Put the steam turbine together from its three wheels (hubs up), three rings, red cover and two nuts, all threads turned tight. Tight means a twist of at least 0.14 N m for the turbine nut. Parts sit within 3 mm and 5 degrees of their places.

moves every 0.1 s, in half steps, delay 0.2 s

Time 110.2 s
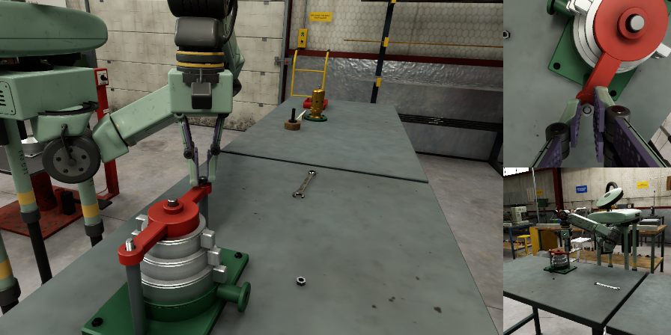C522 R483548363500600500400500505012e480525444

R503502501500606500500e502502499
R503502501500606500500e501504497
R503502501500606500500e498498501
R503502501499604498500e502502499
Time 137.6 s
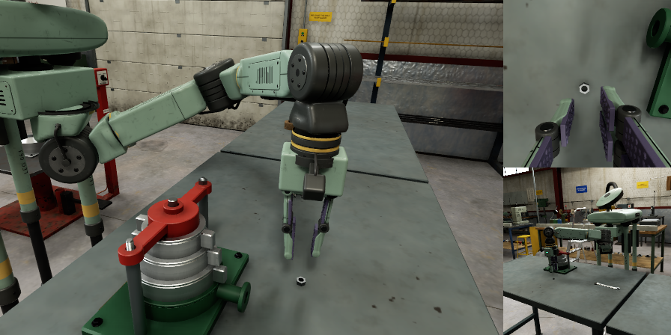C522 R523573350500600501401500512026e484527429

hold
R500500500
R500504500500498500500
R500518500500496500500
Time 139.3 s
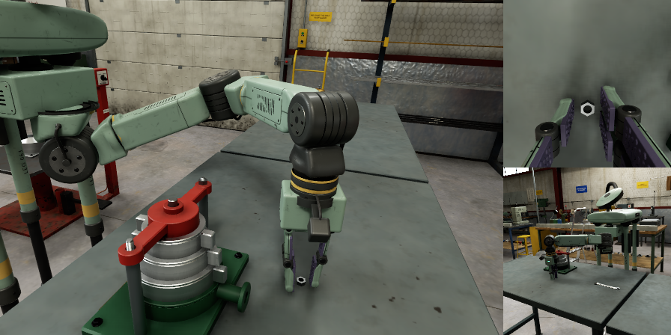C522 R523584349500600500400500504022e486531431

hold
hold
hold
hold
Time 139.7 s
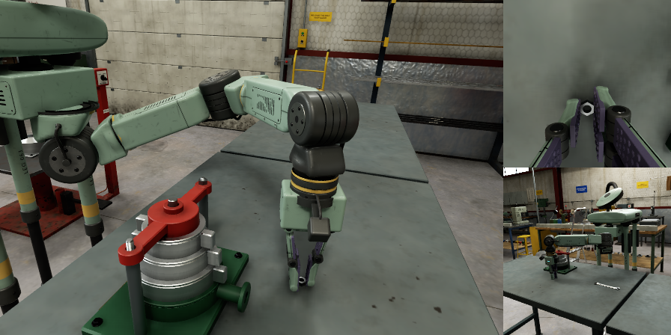C522 R523584349500600500400500504013e486531431

R497486499
R497458497500498500500
R487434494500490500500
R475422487500478500500e491472484
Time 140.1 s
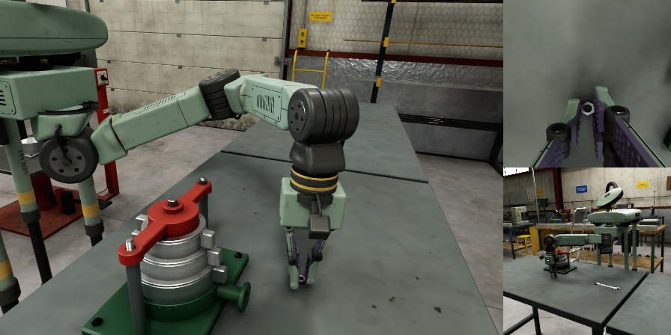C522 R523581349500600500400500504011e485529431

R465428482502468499500e494482483
R460440480500462500500
R457448478500462500500
R452452476501462502500e491482480
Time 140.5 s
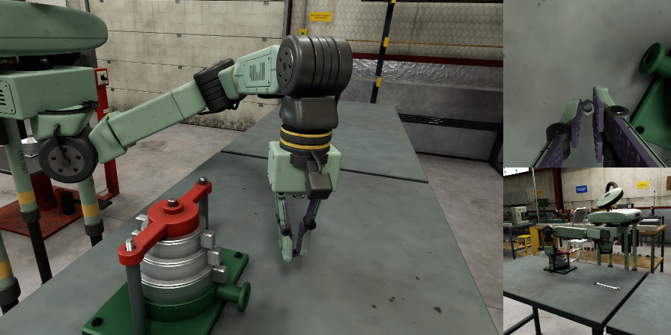C522 R516566346501600500402501483011e483524428

R451456474501462502500e497492478
R453460473500462500500e492484482
R450460474500464500500e491482480
R448462475500464500500e496490476
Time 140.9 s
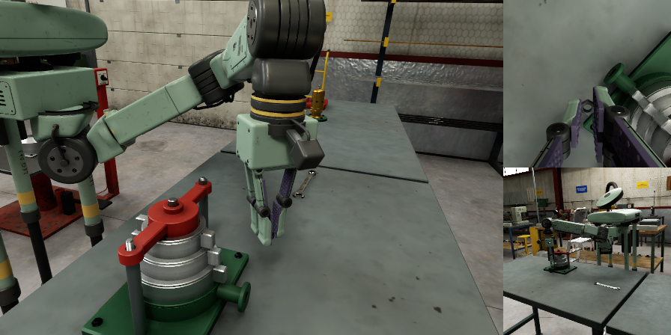C522 R506556340500600500410500456011e481520424

R447464473501462502500e494488477
R446466471501462502500e495492472
R446466471500462500500e495492472
R446468471500462500500e489484474
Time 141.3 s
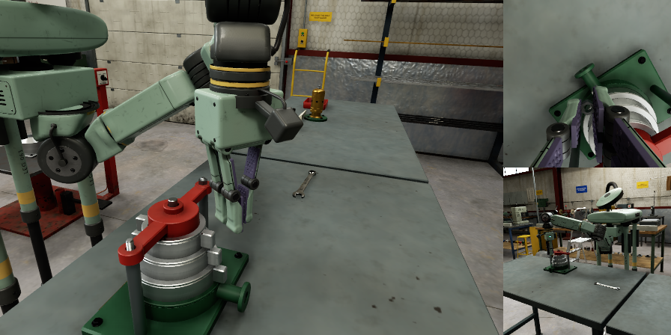C522 R494548335500600500426500433011e480517418

R444468470500462500500e487482473
R442472471500462500500e492492469
R441474469500464500500e489490468
R436476466500464500500e491492461
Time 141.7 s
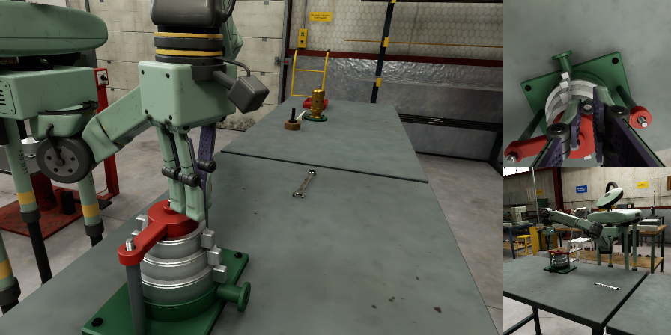C522 R483541329501600500447500415011e478514412

R438484470500472500500e496500461
R452502476499484503500
R472510484
R487506494
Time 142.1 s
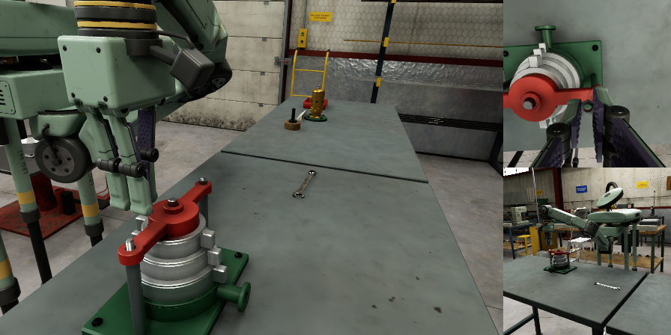C522 R470538322501600500465500406011e476513405

R497502499500500500500
hold
hold
hold
R504508499
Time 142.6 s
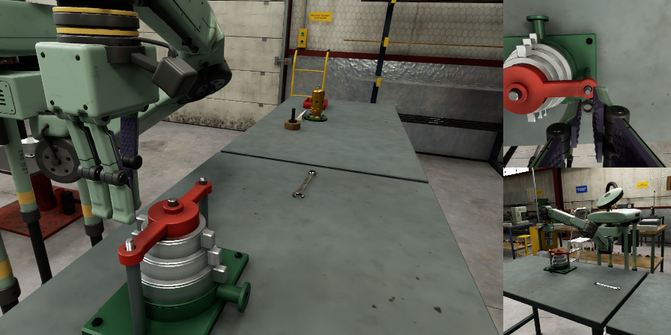C522 R469539321500600500466500406011e476513404

R505518496
R506530498
R502536499
R500532500
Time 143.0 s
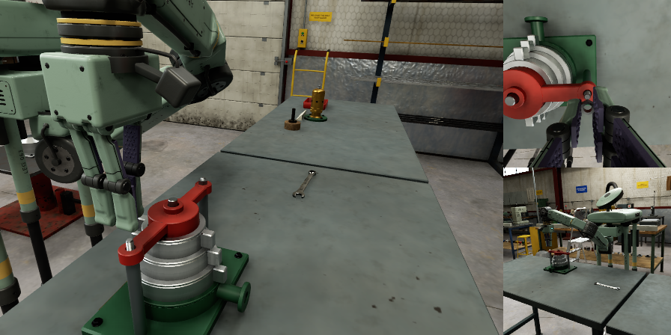C522 R469543321500600500466500406011e477515405

R500522500
R500514500
R500508500
R500506500
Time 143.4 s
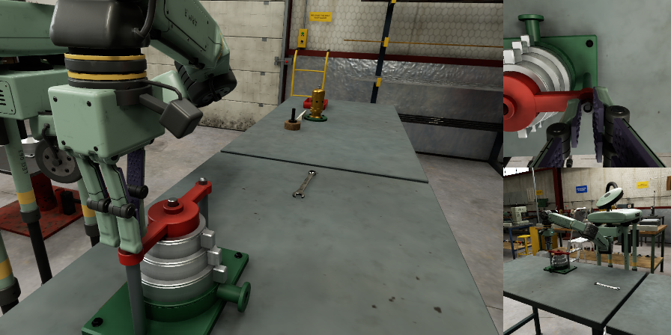C522 R470548321500600500466500406011e479517406

hold
hold
R500506500500542500500
R500506500500586500500
R500506500502604499500
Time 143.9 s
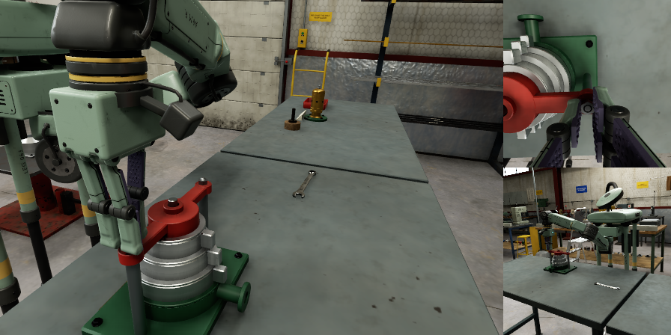C522 R470548321500600499456500410011e479518405

R501506502502604499500
R503506501500606500500
R503506501500606500500e506516494
R503506501502604499500
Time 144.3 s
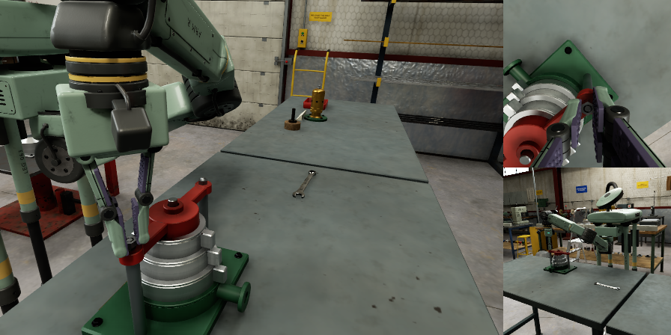C522 R470548321500600499406500466011e483525402

R503506501502604499500e500502500
R503506501502606499500e502502499
R504506501502604499500e499494503
R504506499502606499500
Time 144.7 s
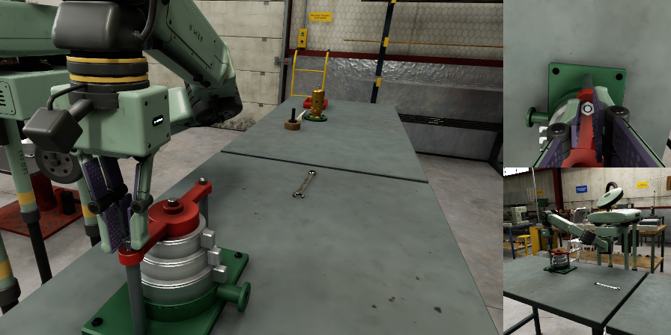C522 R470548321500600499405500531011e483526402

R504504499502606499500e499502498
R504504499502606499500e498498501
R504504499500606500500e497492503
R504504499500606500500e500500500
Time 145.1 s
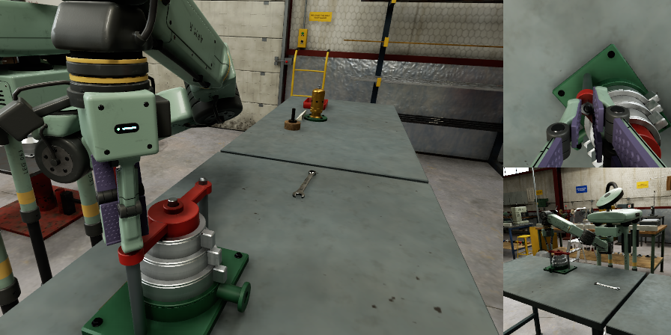C522 R470548321500600500462500592011e483525401

R504504499499604498500e503508497
R504504499499604498500e502502499
R503504497499604498500e500500500
R503504497499606498500e499496503
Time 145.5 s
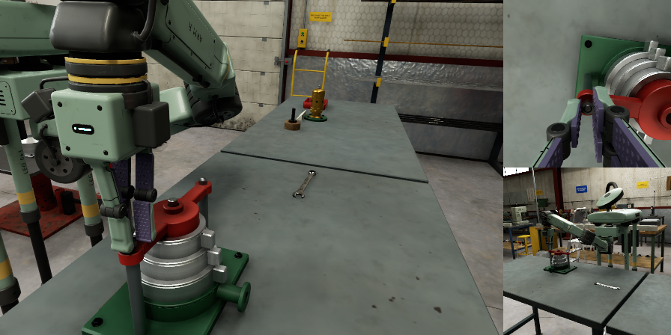C522 R470548321500600500536500593011e483526401

R503504497500606500500
R503504497500606500500
R501504497500596500500e506516492
R501504497500562500500
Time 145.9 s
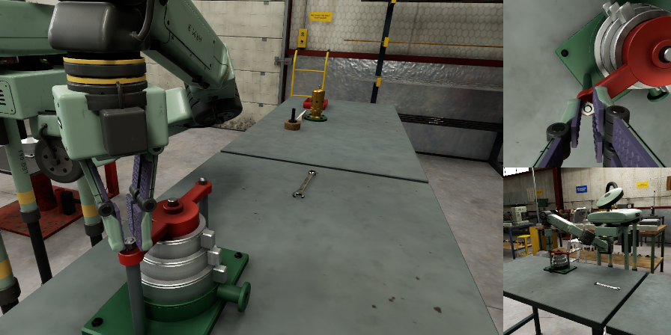C522 R469548321500600501591500541011e483528400

hold
hold
hold
R503504497498500501510
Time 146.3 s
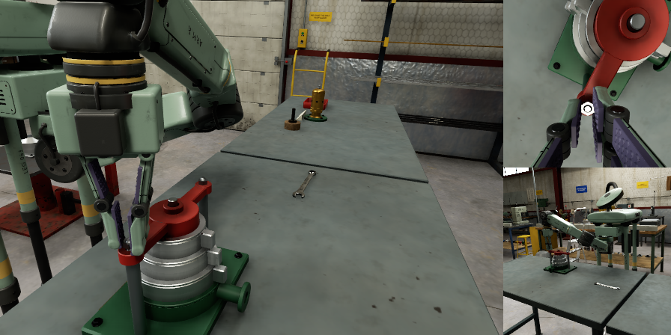C522 R469548321500600501599500515011e484528399

hold
hold
hold
R498498501499476498500
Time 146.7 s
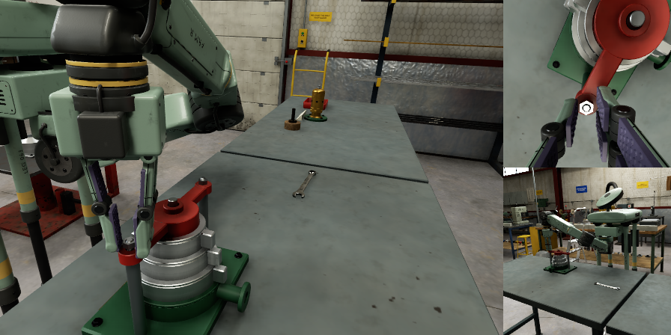C522 R470549320500600500599500515021e484529399

R500500500499434498500
R503500501500404500500
R502500499501392502500
R500500500500392500500
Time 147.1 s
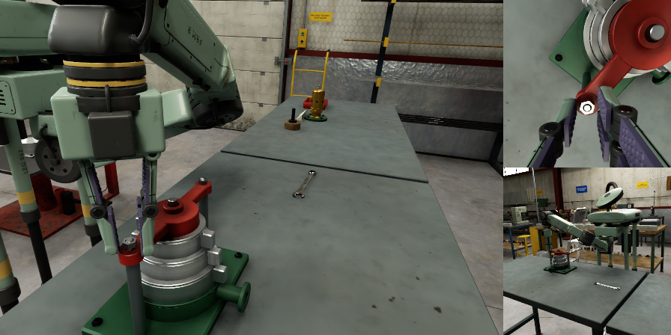C522 R470549320501600500584500554021e483525401

R501500502500390500500e482460521
R501498502500388500500
R501498502498392501500e492486509
R500500500498392501500e503504501
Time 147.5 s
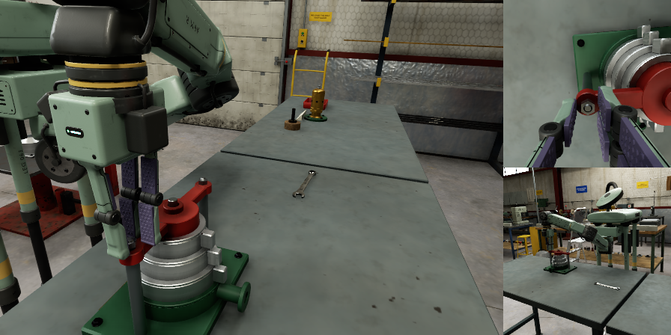C522 R470549321500600501519499598021e479517405

R500502500500390500500e503504501
R498500501500392500500e498496501
R498500501500392500500e499496503
R500500500500390500500e502504499
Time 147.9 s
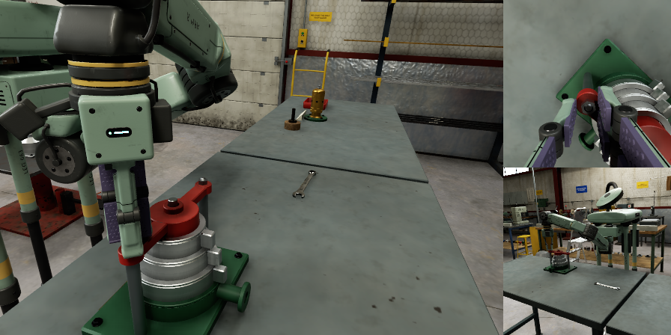C522 R470549321500600500443500582021e479517405

R500500500500390500500e500500500
R500500500500390500500e502504499
R500500500500390500500e497496503
R499500498500392500500e500500500
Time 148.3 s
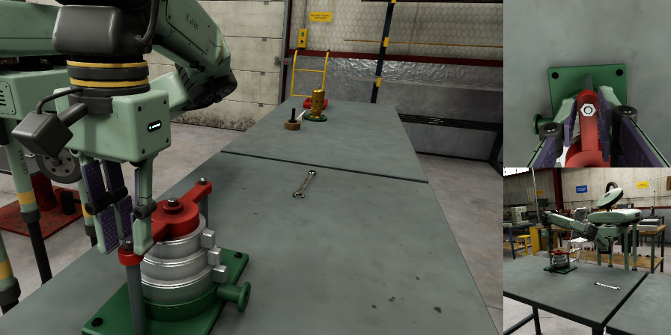C522 R470549321500600500401500515021e479517405

R500500500500390500500e500500500
R500500500500392500500e501500502
R500500500500390500500e502504499
R500500500500390500500e498498501
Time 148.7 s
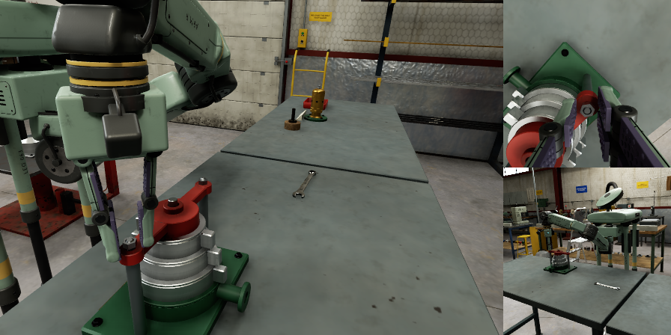C522 R470549321500600500420500440021e479517406

R500500500500392500500e500500500
R500500500500390500500e498496501
R500500500500390500500e501502497
R500500500500390500500e501504497
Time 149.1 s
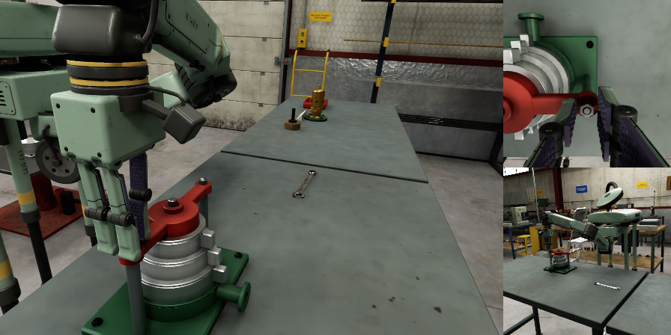C522 R470549321500600500488500401021e479517406

R500500500500390500500e501502497
R500500500500414500500
R500500500500458500500
hold
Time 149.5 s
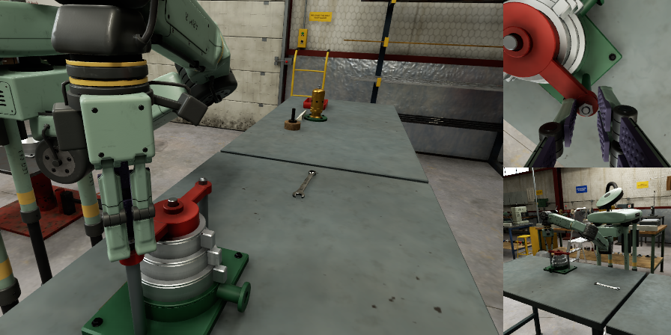C522 R470549321500600500559500419021e479517406

hold
R500500500500500500479
hold
hold
hold
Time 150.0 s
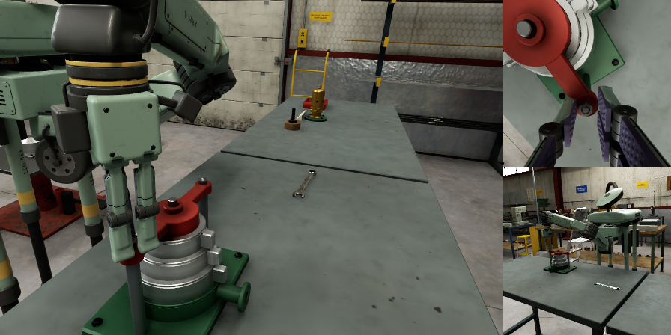C522 R470548321500600500563500422018e478516406

hold
hold
hold
hold
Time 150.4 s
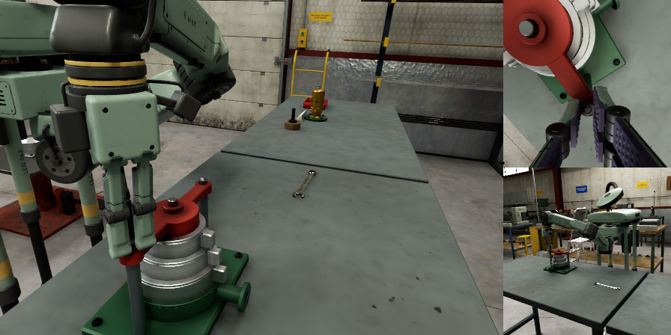C522 R470549321500600500562500422012e478516406

R502500499500508500500
R502500499500544500500
R501500497500584500500e518534486
R501500497500604500500
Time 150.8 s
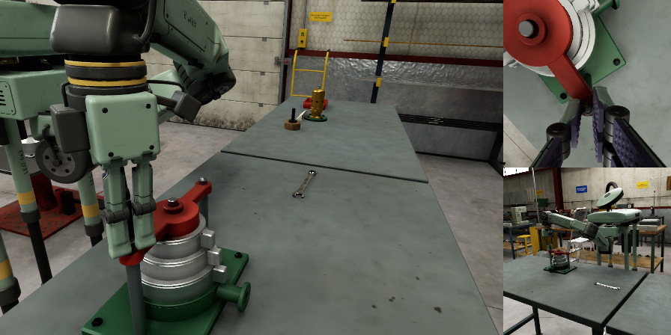C522 R470549321500600500558500418011e479517405

R501500497498608501500
R501500497498610501500
R501500497500608500500e506518494
R501500497498610501500e503510497
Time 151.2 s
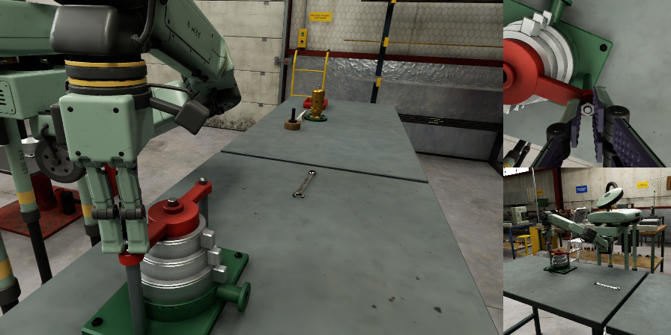C522 R470549321500600500487500401011e483525402

R502500499498610501500e499498503
R502500499500610500500
R500500500500610500500e499496503
R500500500500610500500
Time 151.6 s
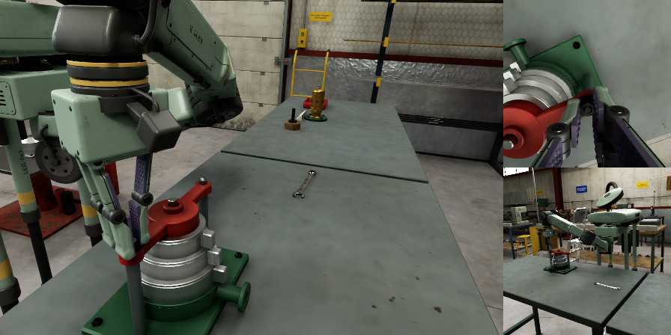C522 R470549321500600500420500440011e483526401

R500500500500610500500e499494503
R500500500501608502500
R500500500500608500500e500500500
R500500500500608500500e498498501
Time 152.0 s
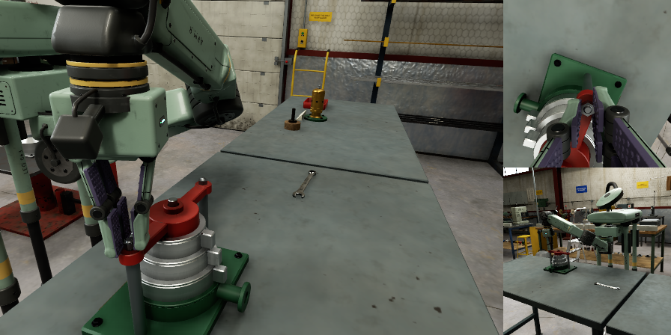C522 R470549321500600500401500516011e483526401

R500500500500608500500e496492501
R502500499500610500500e499500498
R503500501500610500500e500498500
R503500501500608500500e501502497
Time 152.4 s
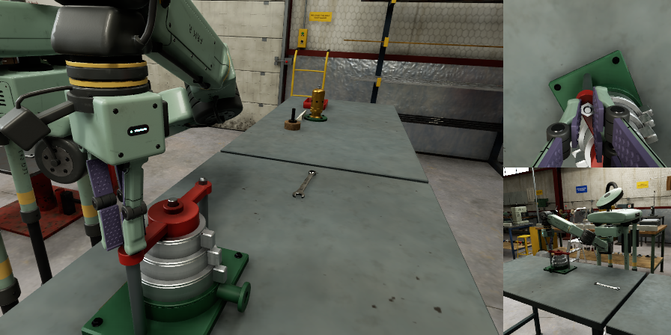C522 R470549321500600500442500582011e483526401

R503500501500608500500e498496501
R503500501500608500500e499498498
R503500501500610500500e498496501
R503500501500608500500e500500500
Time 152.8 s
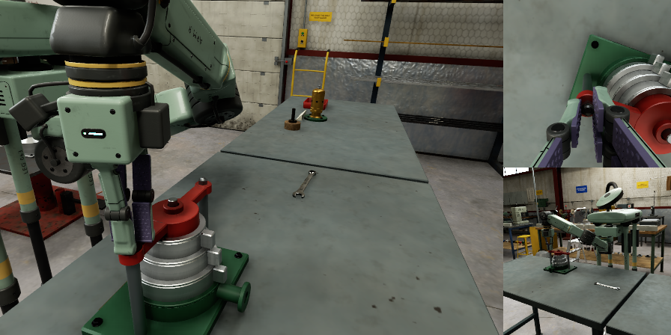C522 R470549321500600500519500598011e483526401

R503500501500606500500e503506495
R503500501500608500500e501500497
R504500501500602500500
R504500499500564500500
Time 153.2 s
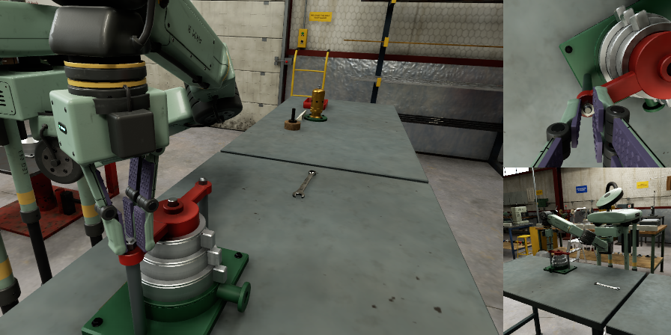C522 R469549321500600500583500555011e483526401

R504498499500522500500
hold
R504498499499500498500
hold
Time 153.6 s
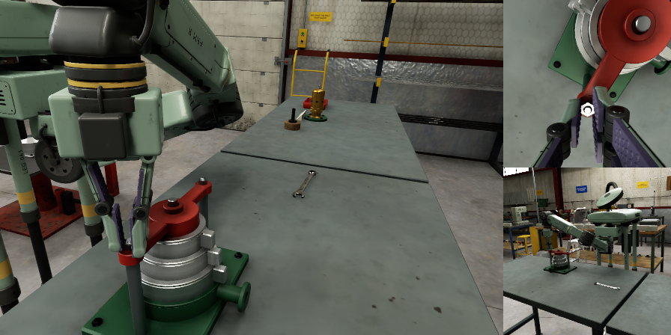C522 R469549321500600501598500519011e483528400

R504498499499498498510
hold
hold
R500500500
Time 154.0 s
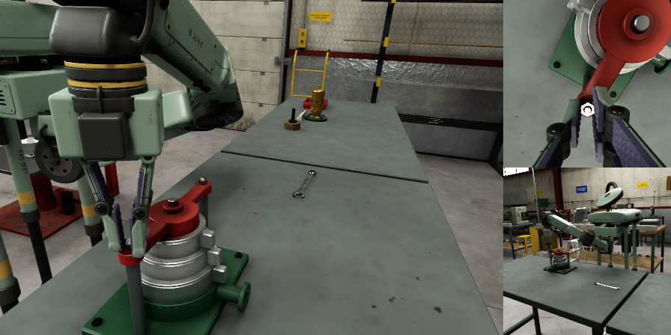C522 R470549321500600500598500519015e483527400

R498500501500492500500
R500500500500456500500
R500500500500416500500
R500500500500394500500e485464520
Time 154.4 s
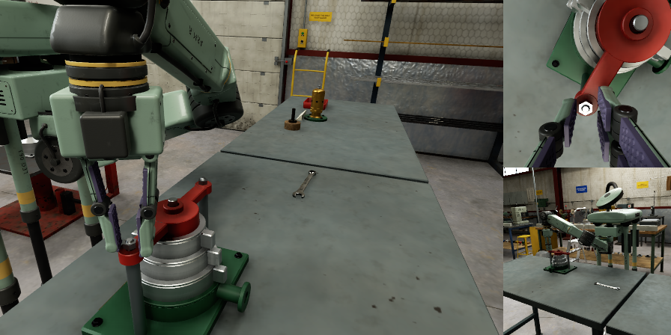C522 R470549321500600500597500525021e483526401

R501500502500392500500
R501500502500390500500
R500500500500388500500e489476510
R500500500500392500500e494488506
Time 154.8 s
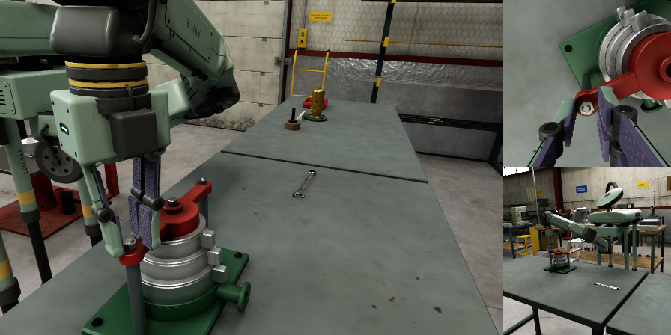C522 R470549321500600501553499585021e480519404

R500500500500392500500e499498503
R500500500500392500500e499498503
R499500498500392500500e502504499
R500500500499390498500e497496503
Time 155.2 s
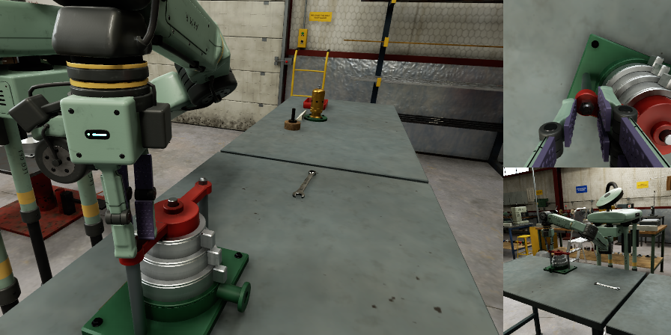C522 R470549321500600501476499597021e479517405

R500500500499390498500e501500502
R500498500500392500500e501498502
R499500498498390501500e502502499
R500500500500390500500e502506499
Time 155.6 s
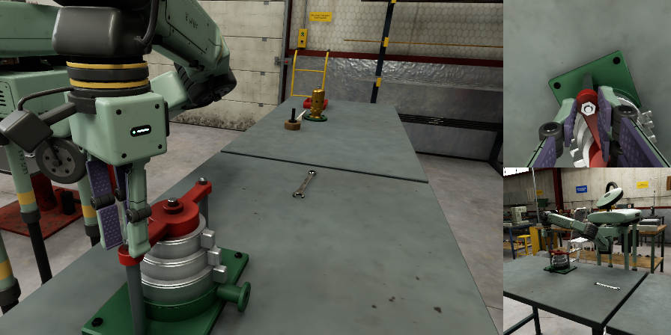C522 R470549321500600501413500549021e479517405

R500500500500390500500e501502502
R500500500500390500500e502504499
R500500500500390500500e499496503
R500500500500390500500e500498500
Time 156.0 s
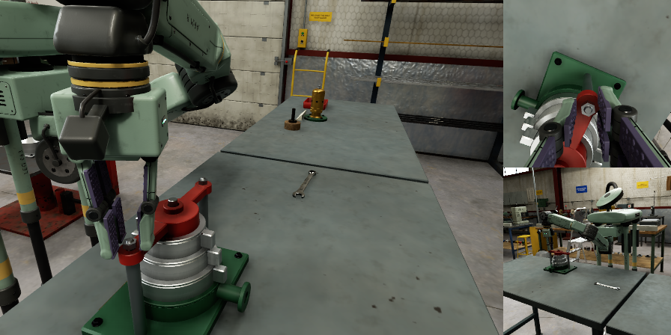C522 R470549321500600500404500472021e479518405

R500500500500390500500e498496501
R500500500500392500500e500502500
R500500500500390500500e501504497
R500500500500390500500e500500500
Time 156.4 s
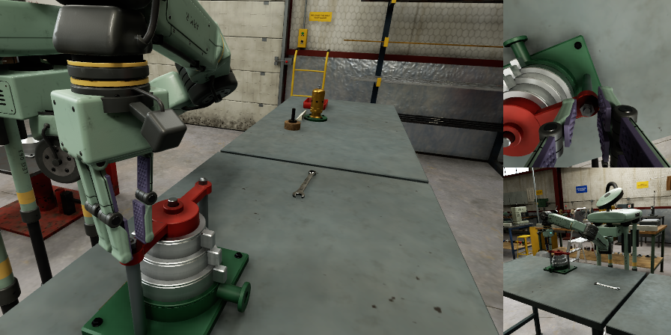C522 R470549321500600500454500411021e479517406

R500500500500390500500e500498500
R500500500500390500500e496494501
R500500500500396500500e496494501
R500500500500436500500
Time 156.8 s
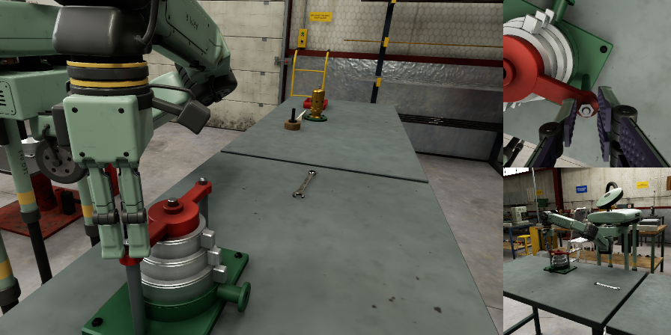C522 R470549321500600500533499405021e479517406

hold
hold
hold
R500500500500500500479
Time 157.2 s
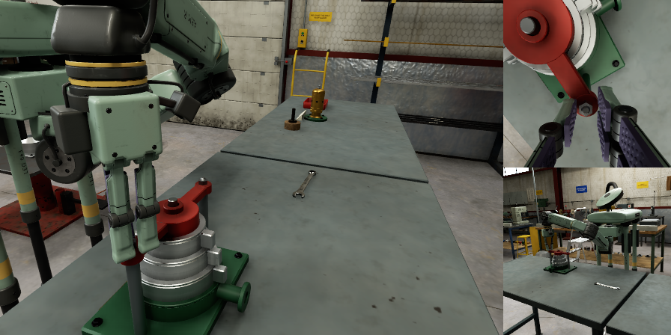C522 R470549321501600500566499425021e478516406

hold
hold
hold
hold
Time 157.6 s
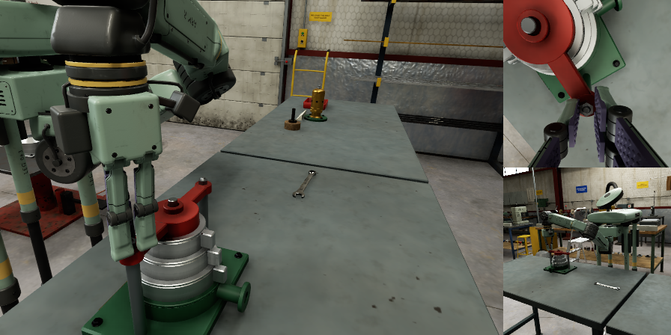C522 R470549321500600500566500425013e478516406

hold
hold
hold
R502500499500524500500
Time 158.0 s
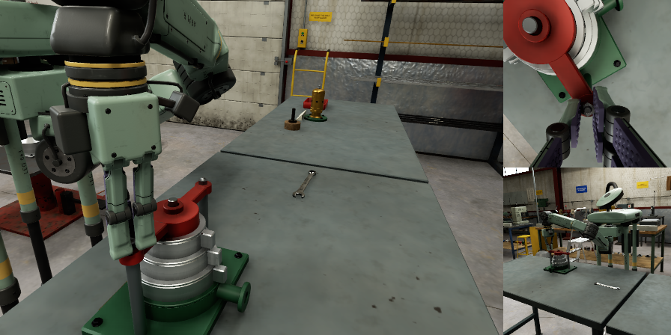C522 R470549321500600500566500425011e478516406

R502500499500566500500e515528489
R502500499500598500500
R501500497500608500500
R501500497498612501500
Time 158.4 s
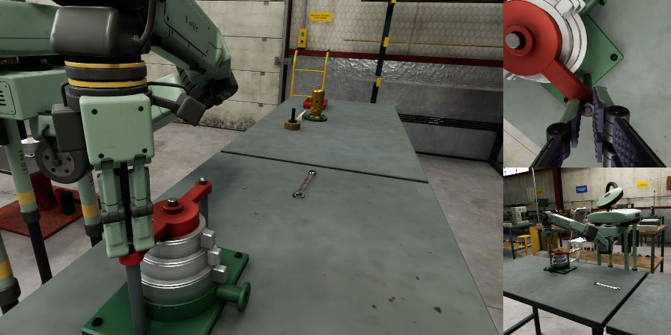C522 R470549321500600500531500405011e481520404

R502500499498610501500
R502500499498610501500e504510494
R502500499500608500500e500500500
R500500500500608500500e500498500
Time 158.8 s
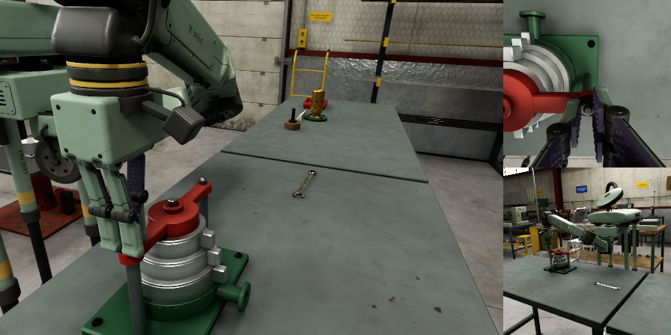C522 R470549321500600500452500412011e483526402

R500498500500612500500e500500500
R500498500501612502500e498498501
R500498500501612502500e500502500
R500498500500608500500e500500500
